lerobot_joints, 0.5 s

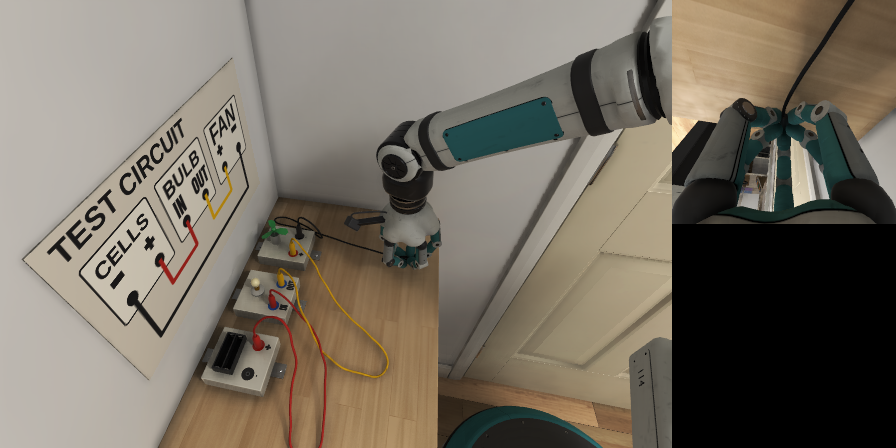R joints 11 25 103 -7 59 107, 544 -122 905, -13 -8 -99, -41 -91 12, 13, tips 0 -17 144, 17 -3 143, 6 8 141, -10 13 144, -9 -3 140. Torso joints 602. Camera 464 326 1452, 33 -61 -72, -88 -47 -1
{"j1.pos": 11.4, "j2.pos": 24.8, "j3.pos": 103.2, "j4.pos": -6.7, "j5.pos": 58.6, "j6.pos": 106.9, "grip.pos": 8, "thumb_x.pos": 0.0, "thumb_y.pos": -16.8, "thumb_z.pos": 143.7, "index_x.pos": 16.5, "index_y.pos": -3.3, "index_z.pos": 143.1, "middle_x.pos": 6.1, "middle_y.pos": 8.4, "middle_z.pos": 141.2, "ring_x.pos": -9.5, "ring_y.pos": 13.1, "ring_z.pos": 144.0, "little_x.pos": -8.8, "little_y.pos": -3.1, "little_z.pos": 140.4, "t1.pos": 601.7}

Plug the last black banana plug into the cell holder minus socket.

{"j1.pos": 1.8, "j2.pos": 18.5, "j3.pos": 113.3, "j4.pos": -11.1, "j5.pos": 53.4, "j6.pos": 89.9, "grip.pos": 0, "thumb_x.pos": 0.0, "thumb_y.pos": -8.4, "thumb_z.pos": 139.0, "index_x.pos": 1.5, "index_y.pos": -4.9, "index_z.pos": 135.6, "middle_x.pos": 0.9, "middle_y.pos": 1.0, "middle_z.pos": 135.5, "ring_x.pos": -2.2, "ring_y.pos": 3.9, "ring_z.pos": 137.3, "little_x.pos": -1.3, "little_y.pos": 0.2, "little_z.pos": 135.1, "t1.pos": 601.7}
